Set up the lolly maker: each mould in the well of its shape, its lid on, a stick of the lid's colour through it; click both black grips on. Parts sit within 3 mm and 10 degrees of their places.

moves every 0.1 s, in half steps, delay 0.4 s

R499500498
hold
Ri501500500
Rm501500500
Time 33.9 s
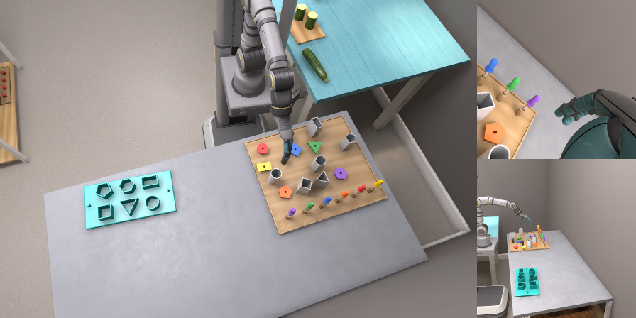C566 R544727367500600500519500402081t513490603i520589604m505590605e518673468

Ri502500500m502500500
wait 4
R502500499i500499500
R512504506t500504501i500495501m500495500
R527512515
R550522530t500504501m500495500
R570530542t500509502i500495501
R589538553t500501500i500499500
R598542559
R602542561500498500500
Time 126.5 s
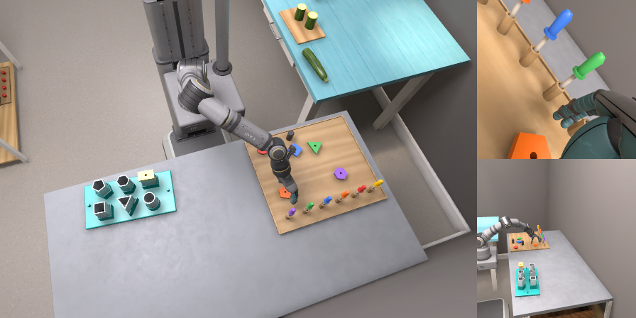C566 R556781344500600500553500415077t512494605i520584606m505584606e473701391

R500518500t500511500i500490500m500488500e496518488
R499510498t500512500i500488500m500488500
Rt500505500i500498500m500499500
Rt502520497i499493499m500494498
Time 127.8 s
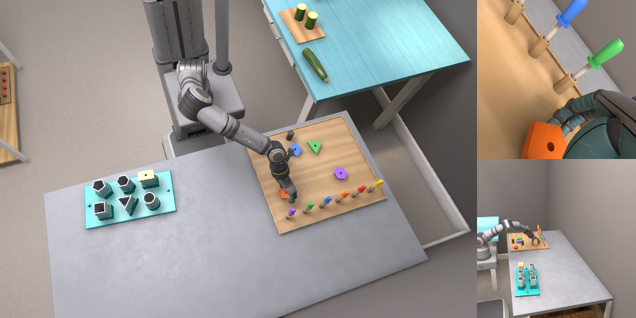C566 R556787344500600500553500415040t513514605i521566605m505566605e473707387

R402448497500504500500e413456528
R383456499500506500500
R373468499500506500500
R368476498500506500500
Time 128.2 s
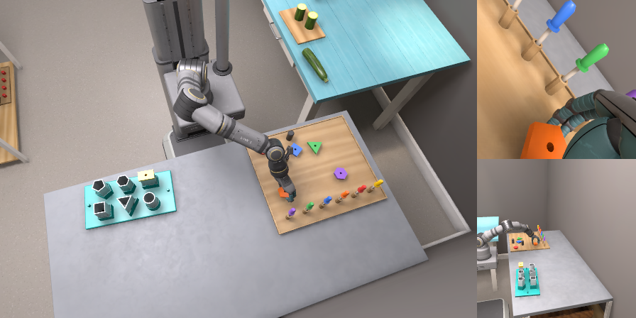C566 R553782344500600500553500415040t513513605i521566605m505566605e469707387

R368478498501508502500e420456566
R368480498501508502500e426460572
R368480498501508502500
R366480497501508502500
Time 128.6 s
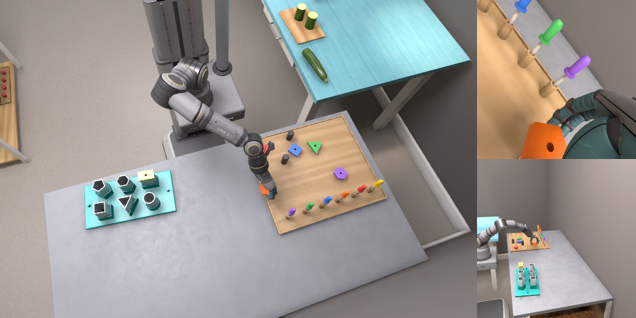C566 R533774343500600499550499414040t513513605i521566605m505566605e453699393

R366480497500510500500
R368480498500510500500
R368482498500508500500e422518570
R368480498501508502500e423530567
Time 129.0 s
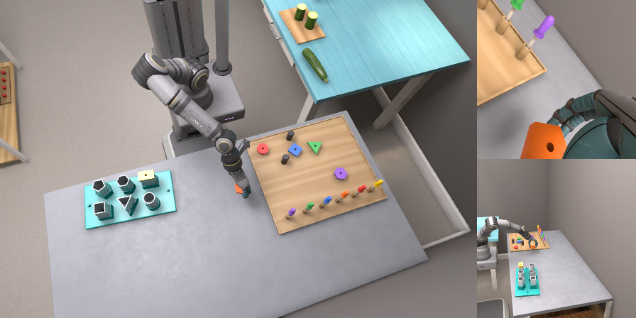C566 R510771343500600499546499411040t513513605i521566605m505566605e439692405

R366480497501508502500
R366480497501508502500
R366480497500508500500
R369480497500508500500e448546560
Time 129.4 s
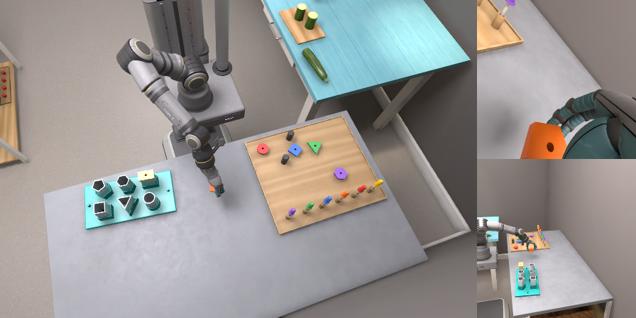C566 R486767342500600499542499409040t513513605i521566605m505566605e426691418

R369480497500508500500e456546554
R369480497501508502500e464546548
R369482497501510502500e472542542
R369482497501510502500
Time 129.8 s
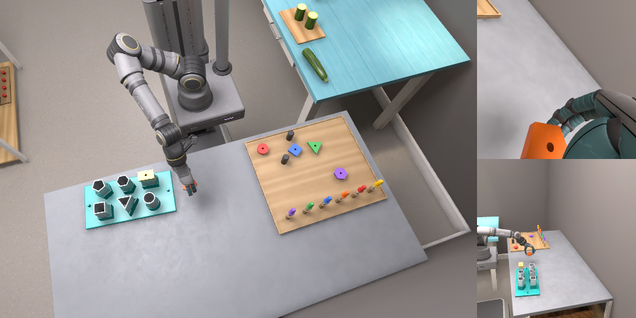C566 R463764342500600499537499407040t513513605i521566605m505566605e414698430

R368480495500508500500
R368480495500508500500
R369482497500508500500
R368484498501508502500
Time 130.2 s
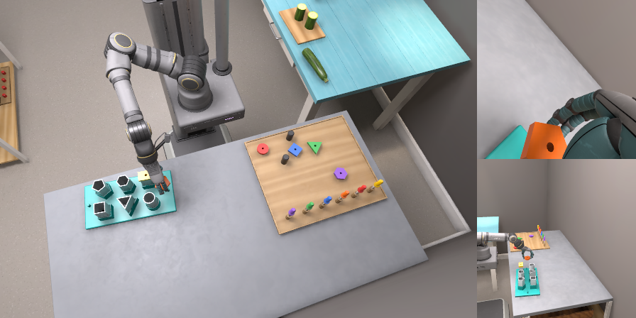C566 R439760341500600500532500405040t513513605i521566605m505566605e406706439

R369490497501508502500e494514495
R369496497501508502500e494514489
R376510496t505538486i496480495e495512481
R388524498500504500500e496516478
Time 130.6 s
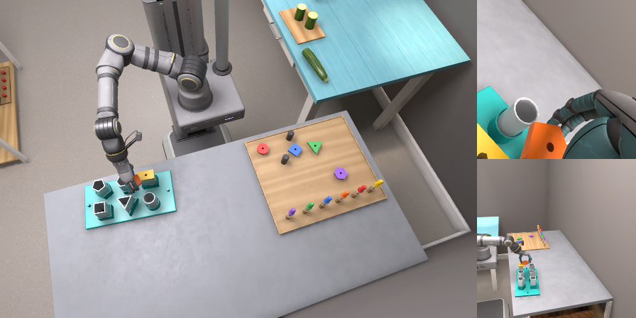C566 R413757341500600500527499404040t513513605i521566605m505566605e403713443

R420532498e497514482
R453534498498502501500e497510490
R480524497
R494514499
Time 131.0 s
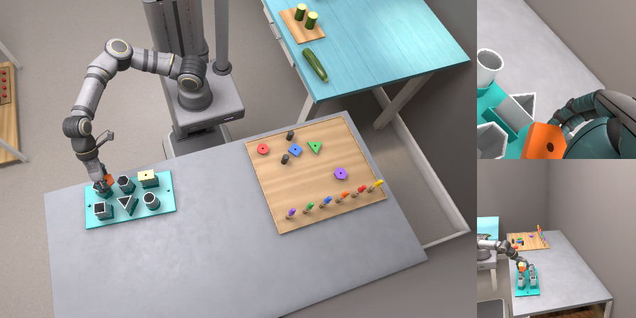C566 R391758340501600500524500403040t514513605i520566605m505565605e402716440

hold
hold
Rt502538486
hold
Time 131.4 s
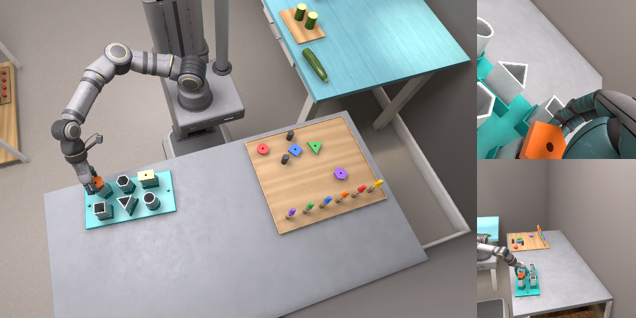C566 R385762340500600499523499403040t515513605i520566605m505565605e401718439

hold
R503498498
hold
Rt501538486
R503500498
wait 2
